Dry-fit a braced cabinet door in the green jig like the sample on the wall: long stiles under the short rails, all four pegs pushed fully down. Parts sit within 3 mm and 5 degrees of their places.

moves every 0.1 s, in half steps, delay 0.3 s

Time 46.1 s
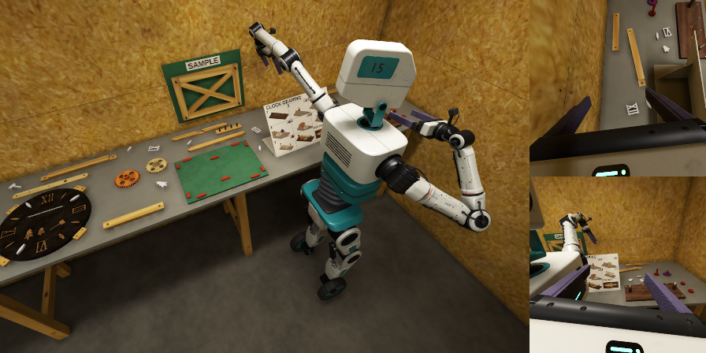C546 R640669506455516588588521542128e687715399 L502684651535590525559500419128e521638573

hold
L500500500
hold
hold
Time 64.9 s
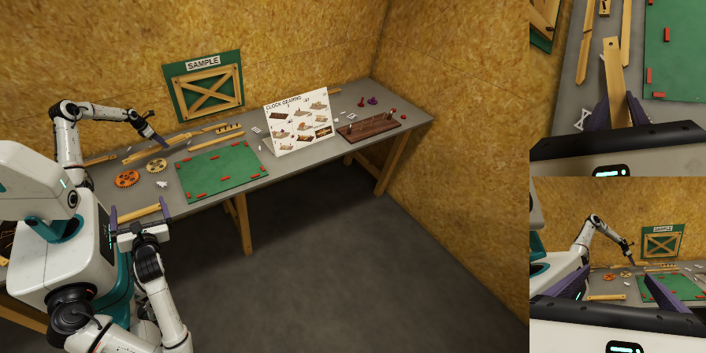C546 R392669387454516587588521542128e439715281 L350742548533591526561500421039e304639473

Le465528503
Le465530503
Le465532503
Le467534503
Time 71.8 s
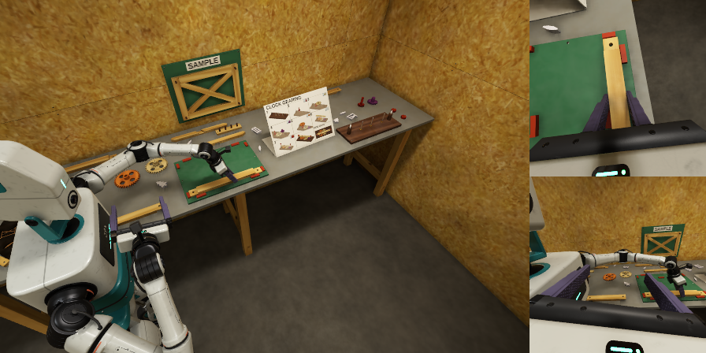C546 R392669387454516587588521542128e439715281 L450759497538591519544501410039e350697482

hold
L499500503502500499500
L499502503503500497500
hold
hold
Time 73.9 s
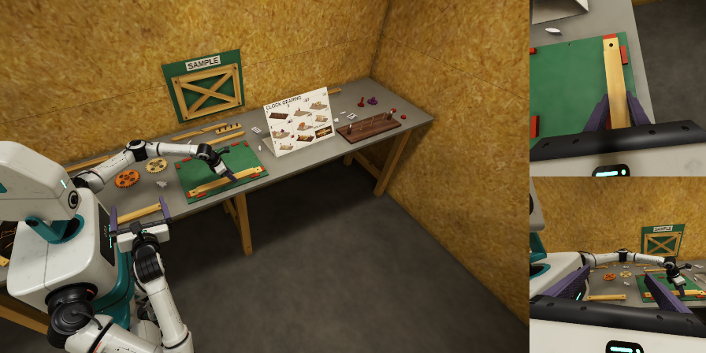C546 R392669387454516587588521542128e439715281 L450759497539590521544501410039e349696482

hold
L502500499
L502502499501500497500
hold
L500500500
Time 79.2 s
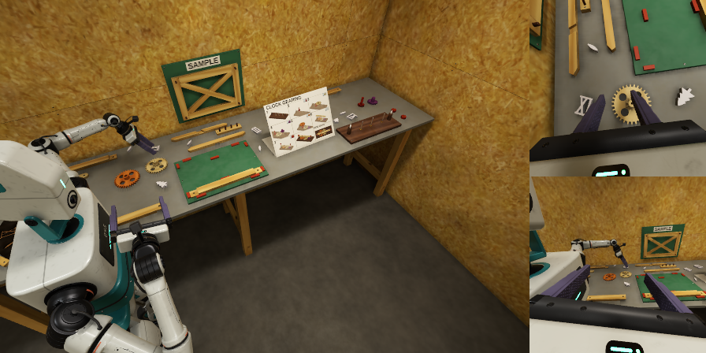C546 R392669387454516587588521542128e439715281 L332742539541589521544501410060e262678464

L404500535
L419500529
L453500517
L485500506
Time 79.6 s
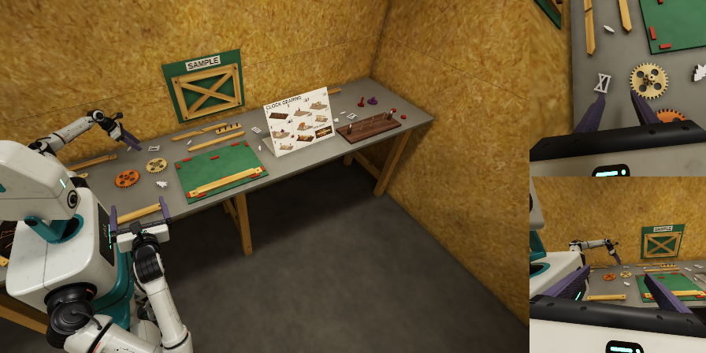C546 R392669387454516587588521542128e439715281 L310742547541589520544500410060e260680461

hold
hold
B499500500
B492500500
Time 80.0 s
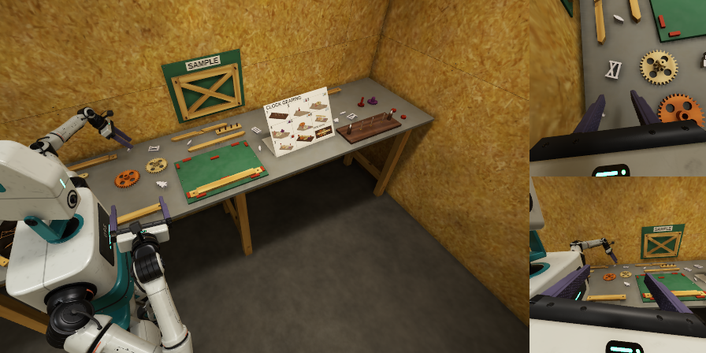C546 R392669387454516587588521542128e439715281 L298742551541589520544501410060e261681463

B481500500
B468500500
B456500500
B447500500
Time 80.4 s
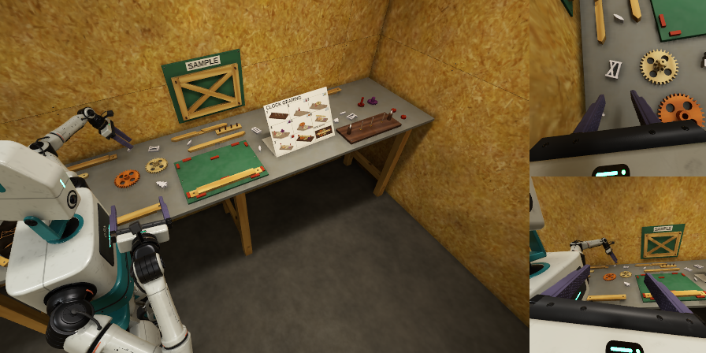C546 R391669386454516587588522542128e438715280 L298743550540589521544501410060e259680462

B441500500
B439500499
B439500499
B443500500
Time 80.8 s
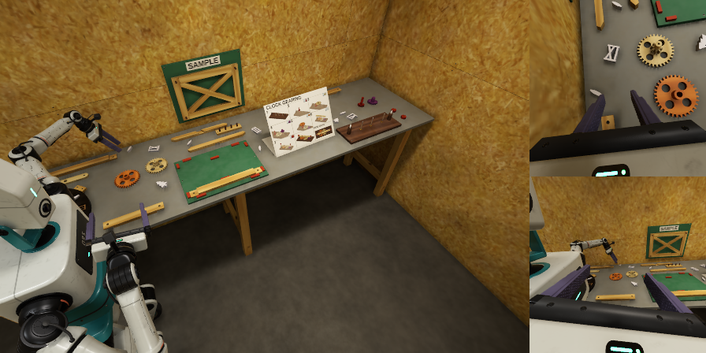C546 R375669378454516587588521543128e422715272 L281742542540589521544501410060e243680454

B449500500
B459500500
B470500500
B483500500
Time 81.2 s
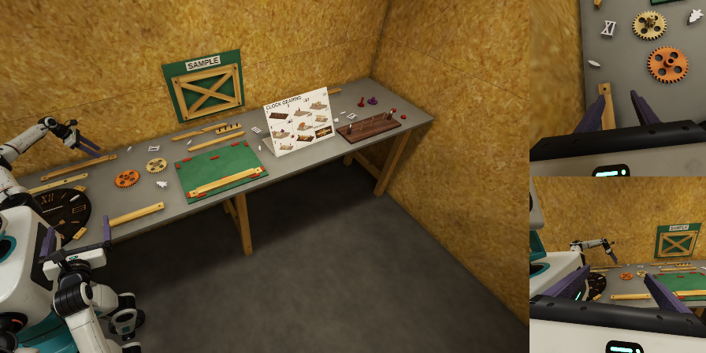C546 R350669367454516587588521542128e397715261 L257742531540589521544501410060e219680443

hold
hold
L483522511498498501500 B500500500
L458542519498496501500
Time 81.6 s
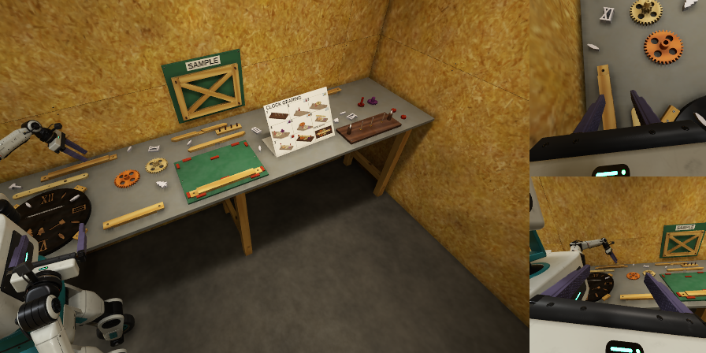C546 R337669360454516587588521542128e384715254 L244742525540589521544501410060e206680437

L451548522498496501500
L459542521499498503500
L477524512
hold
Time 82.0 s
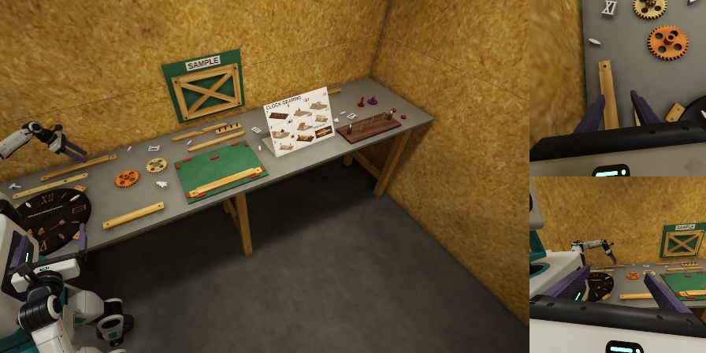C546 R338669361454516587588521542128e385715255 L240747527540589520545500411060e208682439

hold
hold
L500526504500498500496
L499550507
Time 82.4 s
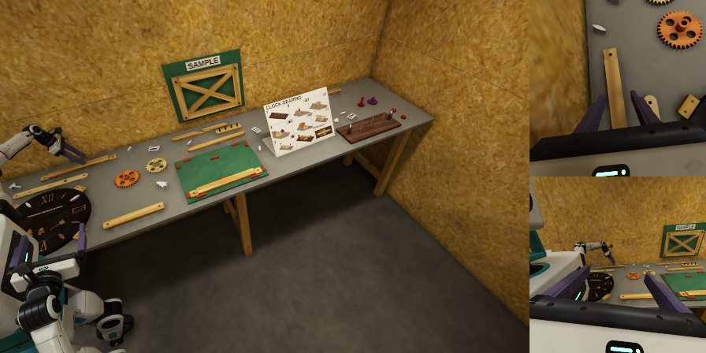C546 R338669361454516587588521542128e384715254 L234753529539590520546500411060e211684441

L500554506
L501542502
L498524501
hold
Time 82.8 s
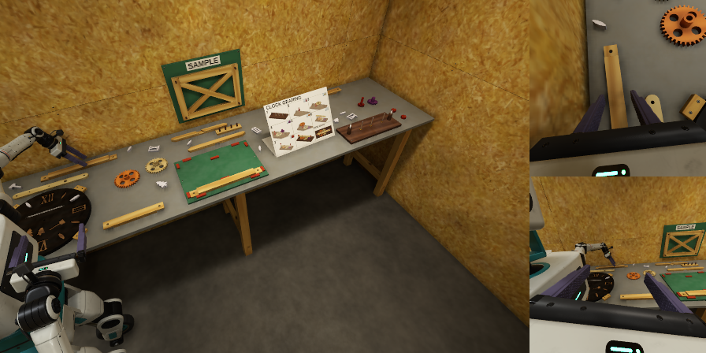C546 R337669361454516587588521542128e384715254 L234758530539590520547500412060e212685442

L500500500
L500500500499500503460
L500500500500500500460
L502500499500500500460
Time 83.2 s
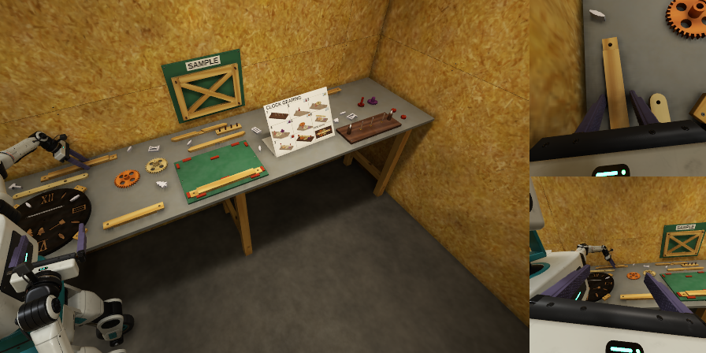C546 R337669361454516587588521542128e384715254 L234764531539590521547500412056e213687444

L500500500500500500500
hold
hold
hold
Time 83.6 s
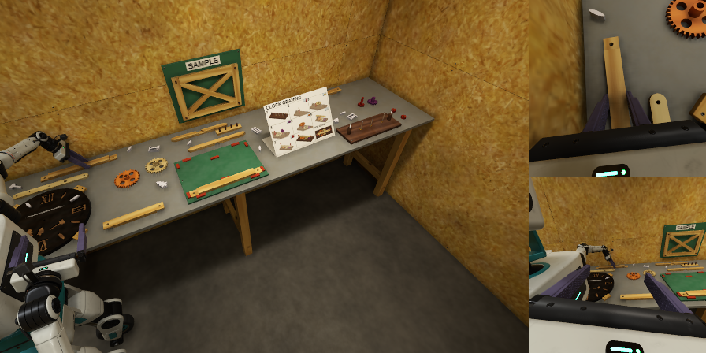C546 R337669361454516587588521542128e384715254 L234764530538590520547500412039e213687444

L500466500
L502430499
L511412489e481480484
L526412479e475478476
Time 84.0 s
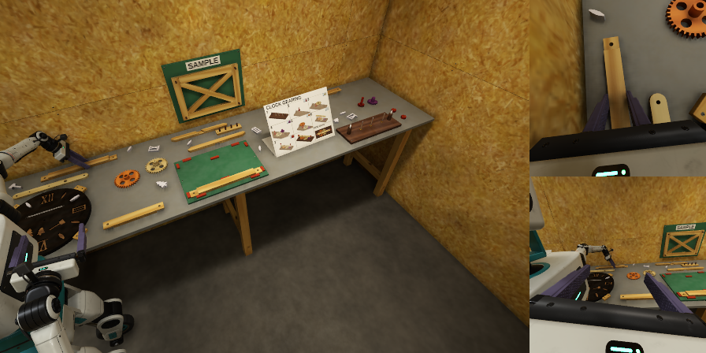C546 R337669361454516587588521542128e384715254 L234763530538590520547500412039e213687444

L550438463
L571470446499502498500
L581488439
L584496436499502498500
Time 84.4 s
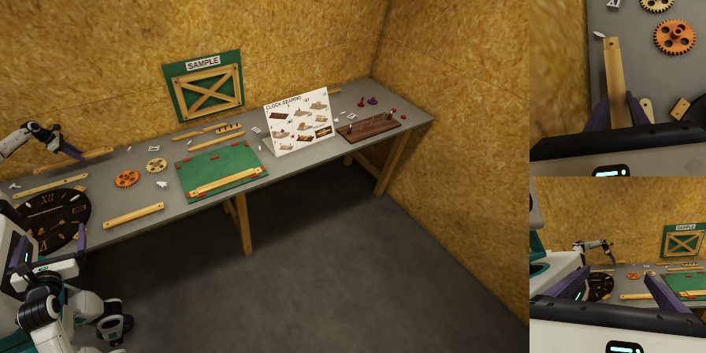C546 R337669361454516587588521542128e384715254 L238745527538590521547500412039e209682440

L583500434e484490476
L583500434e489492483
L583498434497502499500e494492490
L584498436e499490496
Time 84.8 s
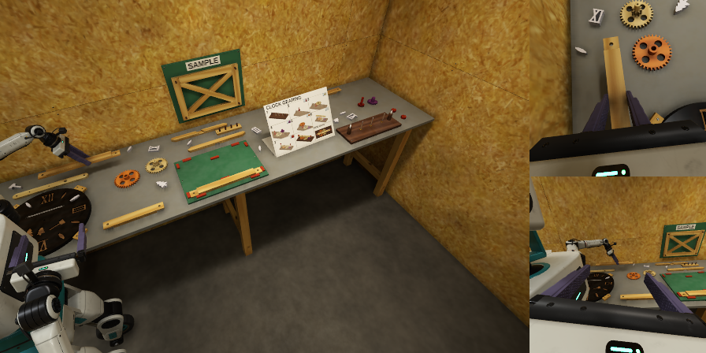C546 R337669361454516587588521542128e384715255 L256743514538590521546501411039e202677431

L583500434e503488501
L581500435500502500500e507488508
L577498441e509490511
L568498449499502498500e513494516
